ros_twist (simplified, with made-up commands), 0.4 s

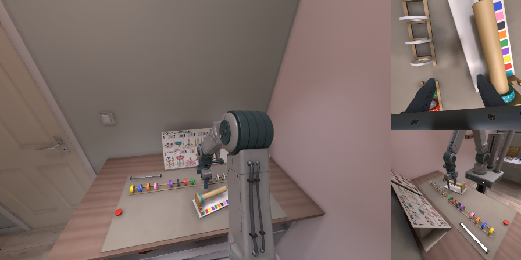R 496 -7 112, 0 0 -100, -100 1 0, 66. Base. Camera 12 133 739, 85 -16 -50, -18 -98 0

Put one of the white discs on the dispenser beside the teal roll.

twist: {linear: {x: 0.147, y: -0.064, z: -0.050}, angular: {x: 0.01, y: 0.00, z: -0.40}}
gripper: {position: 0.066}
cmd_vel: {linear: {x: 0.000, y: 0.000}, angular: {z: 0.000}}
